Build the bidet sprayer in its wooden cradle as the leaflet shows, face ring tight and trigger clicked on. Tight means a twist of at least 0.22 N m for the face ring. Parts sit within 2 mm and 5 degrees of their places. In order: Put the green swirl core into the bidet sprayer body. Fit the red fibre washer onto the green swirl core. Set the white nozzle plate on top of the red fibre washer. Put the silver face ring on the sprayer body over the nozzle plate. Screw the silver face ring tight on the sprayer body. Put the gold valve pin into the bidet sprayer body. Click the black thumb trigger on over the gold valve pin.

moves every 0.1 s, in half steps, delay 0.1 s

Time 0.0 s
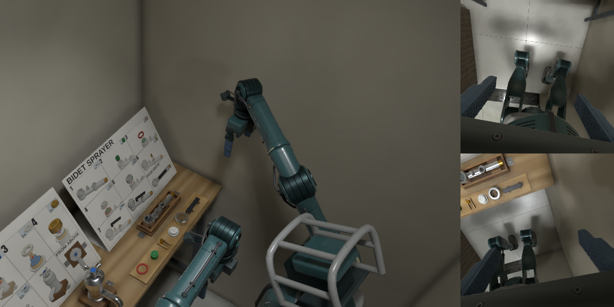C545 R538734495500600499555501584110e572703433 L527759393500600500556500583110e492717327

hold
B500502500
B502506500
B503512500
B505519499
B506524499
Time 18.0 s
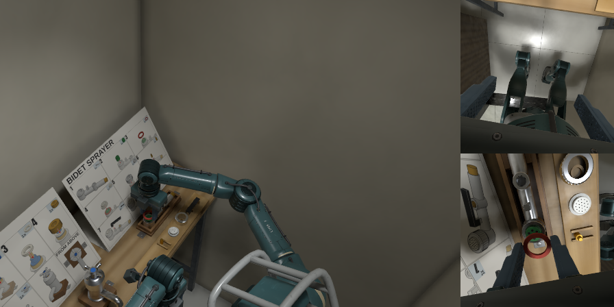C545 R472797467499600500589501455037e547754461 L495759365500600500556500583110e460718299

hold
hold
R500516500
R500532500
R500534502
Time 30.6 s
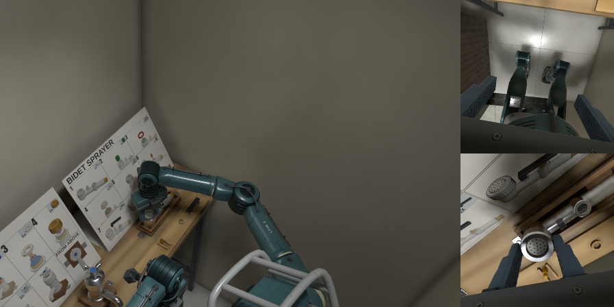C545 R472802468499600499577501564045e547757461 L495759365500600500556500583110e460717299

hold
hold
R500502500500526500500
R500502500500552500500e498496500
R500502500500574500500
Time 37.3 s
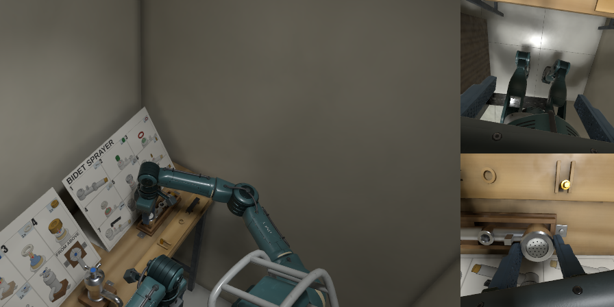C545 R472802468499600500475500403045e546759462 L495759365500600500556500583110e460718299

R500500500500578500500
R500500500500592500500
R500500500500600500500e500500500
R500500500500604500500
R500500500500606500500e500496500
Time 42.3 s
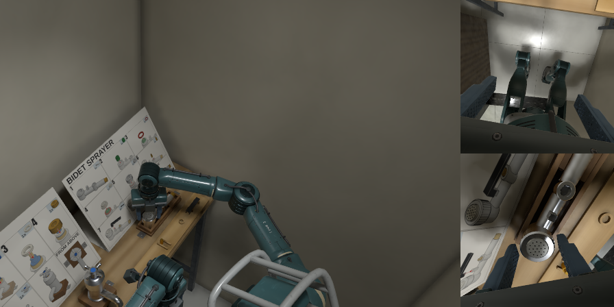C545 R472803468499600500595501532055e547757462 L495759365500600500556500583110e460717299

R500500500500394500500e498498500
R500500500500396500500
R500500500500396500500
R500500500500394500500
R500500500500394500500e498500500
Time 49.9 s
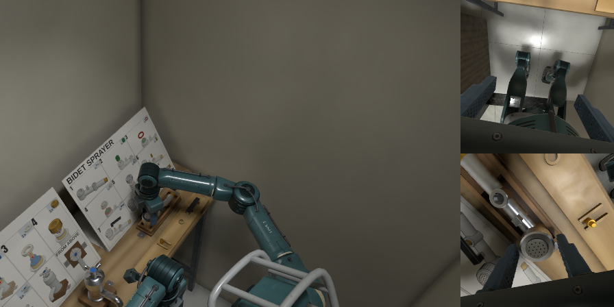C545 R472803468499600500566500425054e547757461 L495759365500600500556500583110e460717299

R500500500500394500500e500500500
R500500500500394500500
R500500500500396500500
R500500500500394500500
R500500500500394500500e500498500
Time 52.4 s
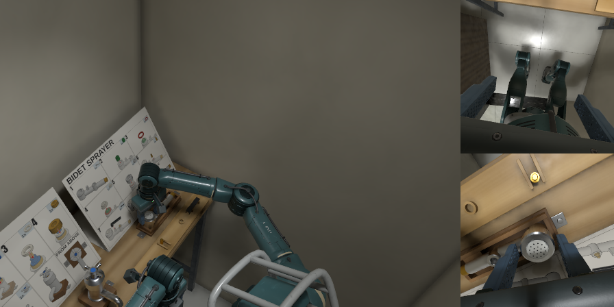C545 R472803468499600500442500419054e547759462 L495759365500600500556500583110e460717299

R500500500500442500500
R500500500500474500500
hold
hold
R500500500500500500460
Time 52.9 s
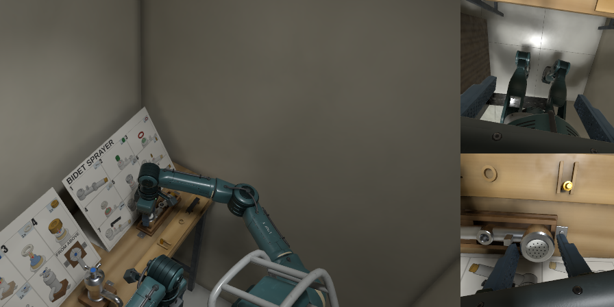C545 R472803468499600500482500402054e547760462 L495759365500600500556500583110e460718299

R500500500500500500460
R500500500500500500460
R500500500500500500490e498494500
R500500500500504500490e498494500
R500500500500524500490e500498500
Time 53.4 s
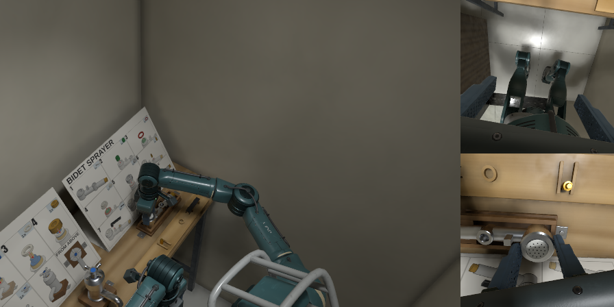C545 R472803468499600500482500402045e547759462 L495759365500600500556500583110e460717299

R500500500500548500500
R500500500500568500500
R500500500500582500500e498498500
R500500500500592500500
R500500500500598500500
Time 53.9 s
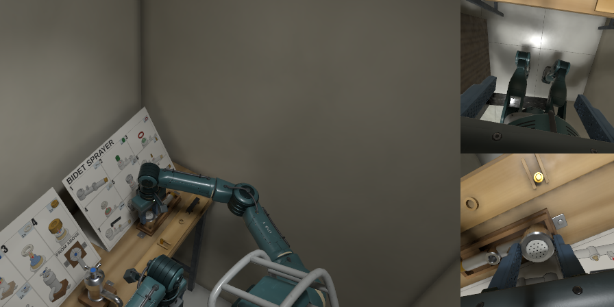C545 R472803468499600500432500427045e547759462 L495759365500600500556500583110e460717299

R500500500500602500500e500496500
R500500500500604500500
R500500502500604500500
R500500502500602500500e502494498
R500500500500604500500
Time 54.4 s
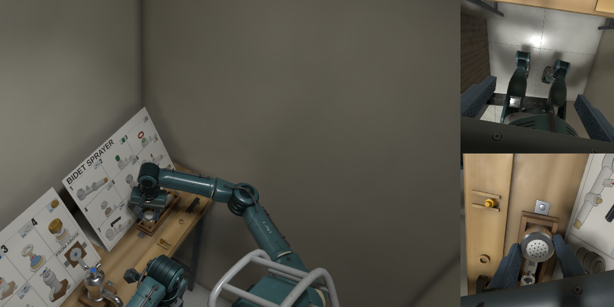C545 R472803468499600500401500513045e546759462 L495759365500600500556500583110e460717299

R500500500500604500500
R500500500500602500500
R500500500500604500500
R500500500500604500500e502494500
R500500500500604500500
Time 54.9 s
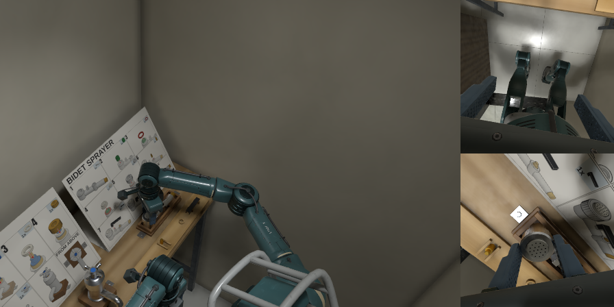C545 R472803468499600500454500589045e547759462 L495759365500600500556500583110e460718299

R500500500500604500500
R500500500500604500500
R500500500500604500500e500494500
R500500500500604500500
R500500500500604500500
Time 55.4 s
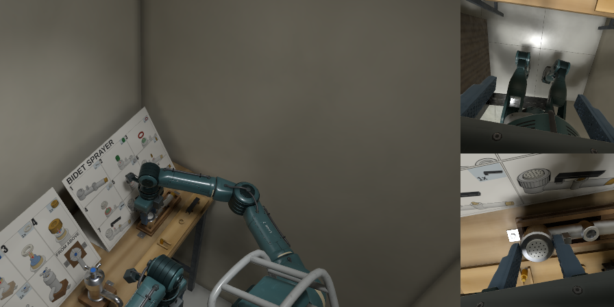C545 R472803468499600500547501588045e547758462 L495759365500600500556500583110e460718299

R502500500500604500500
R500500500500604500500e498496500
R500500500500604498500
R500500500500602500500
R500500500500600500500e500496500
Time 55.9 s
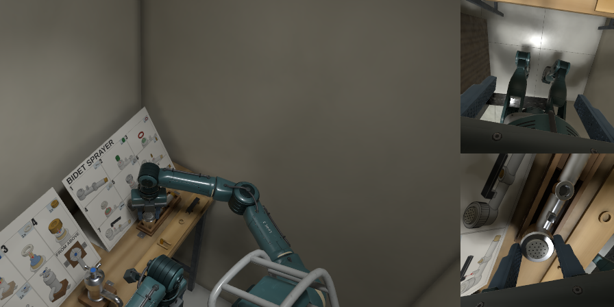C545 R472803468499600500599501511045e547757462 L495759365500600500556500583110e460717299

R500500500500590500500
R500500500500578500500
R500500500500562500500
R500500500500548500500
R500500500500528500500e502492498
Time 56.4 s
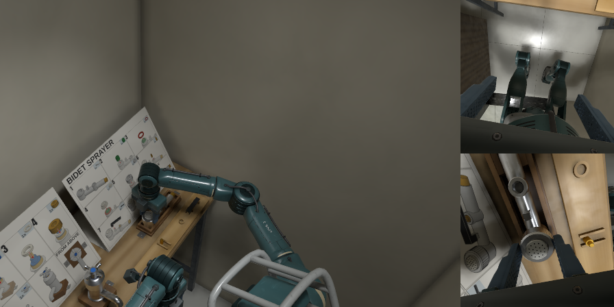C545 R472803468499600500582500443045e547757462 L495759365500600500556500583110e460717299

hold
hold
hold
R500500500500504500511
hold
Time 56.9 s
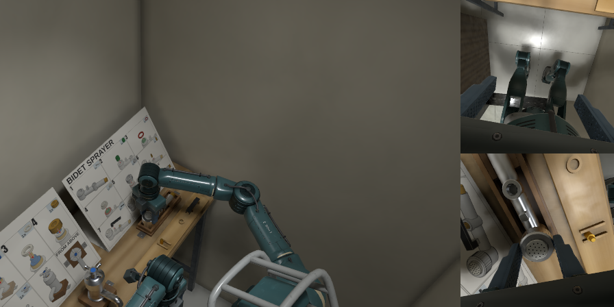C545 R472803468499600500579501438045e547756461 L495759365500600500556500583110e460718299

hold
hold
R500496500
R500478498
R503458492500498500500
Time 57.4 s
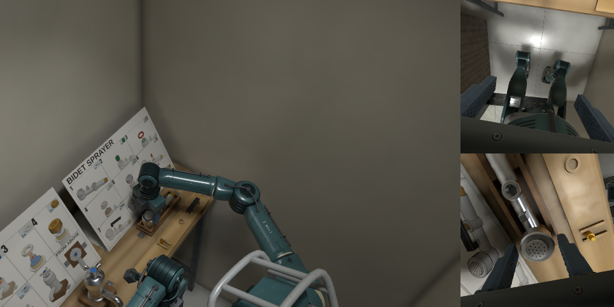C545 R472802468499600500578500437056e547756461 L495759365500600500556500583110e460718299

R517446476500490500500
R531450457500484500500
R543476442500482500500
R548508435500480500500
R540534446498482500500
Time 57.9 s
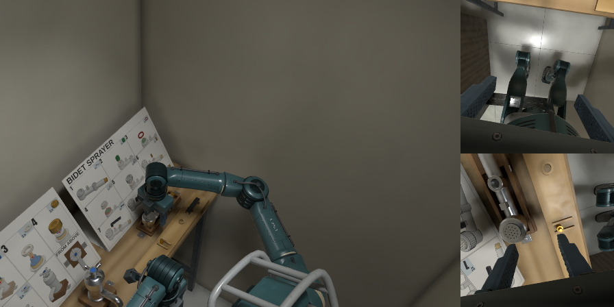C545 R479793457499600500585501447056e553752463 L495759365500600500556500583110e460718299

R528546463498486500500
R514544479498492498500e513512508
R505532491500496498500
R502518496
hold
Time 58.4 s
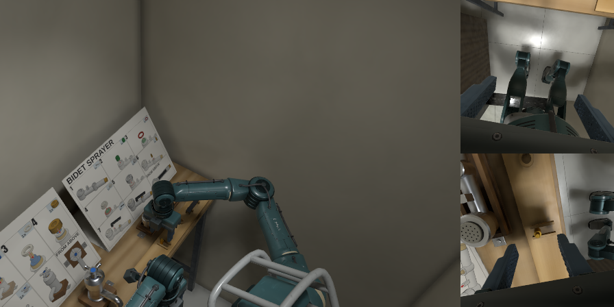C545 R485802450500600500589500455056e558755466 L495759365500600500556500583110e460717299

hold
hold
hold
R500518502500500500466
R500534502
R502536500
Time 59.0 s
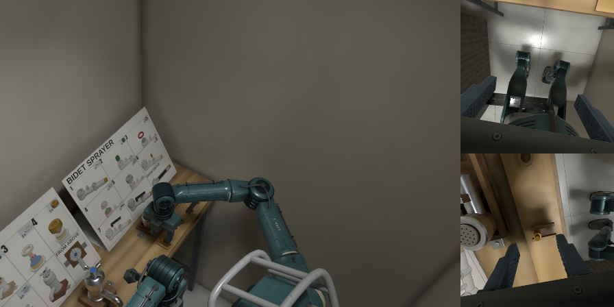C545 R485805450499600500589501455048e558756467 L495759365500600500556500583110e460717299

R502526500
hold
R500504500
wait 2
R500500500500500500478
hold
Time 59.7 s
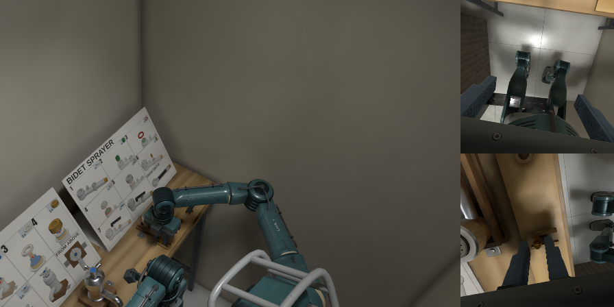C545 R485809450499600500589500455022e559759467 L495759365500600500556500583110e460717299

hold
hold
hold
hold
R500488500
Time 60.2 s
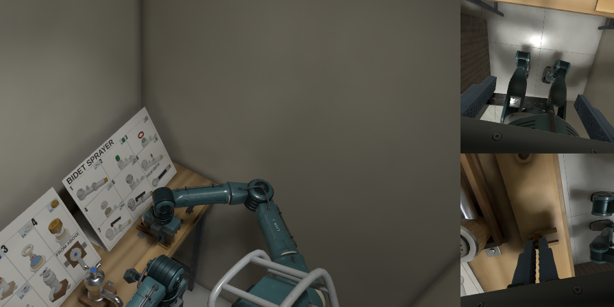C545 R485809450499600500589501455006e559759467 L495759365500600500556500583110e460717299

R500468502
R498452514
R494442536
R494446558
R491458576
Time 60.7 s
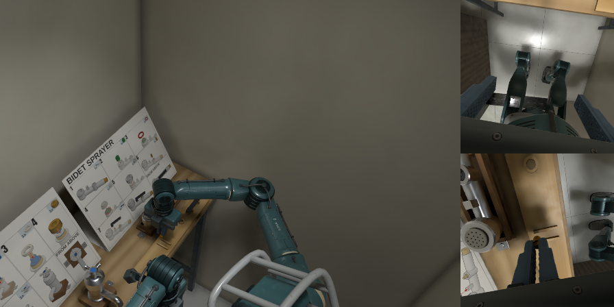C545 R484800454499600500589501455007e559756467 L495759365500600500556500583110e460717299

R490474587500500500500
R490486591e485490492
R490498585e481496492
R492506574e481500492
R494514556
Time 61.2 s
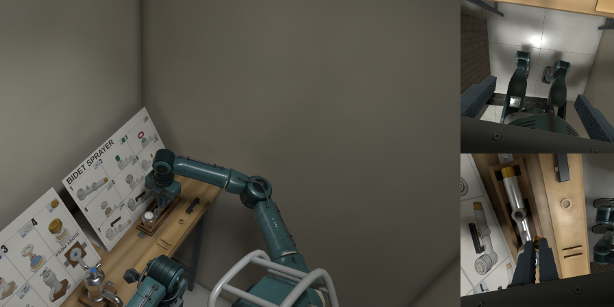C545 R482794476499600499589500455007e555753465 L495759365500600500556500583110e460717299

R498518536
R498514518
R499506506
R500502502
hold
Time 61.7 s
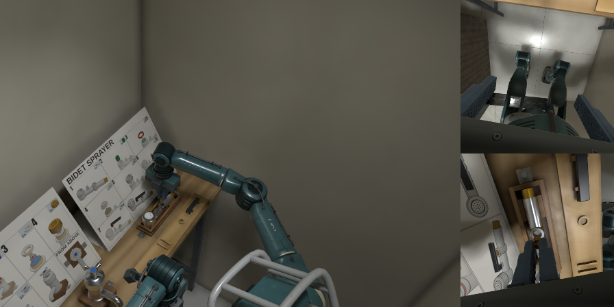C545 R481797485499600500589501455007e552755464 L495759365500600500556500583110e460717299

hold
R500516498
R500530498
R500532500
R498524500
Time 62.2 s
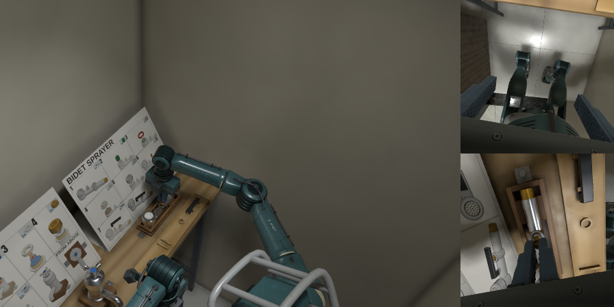C545 R481801485499600500589500455007e553756464 L495759365500600500556500583110e460717299

R500520500
R500516500
R500510500
hold
hold
R500504500500500500521
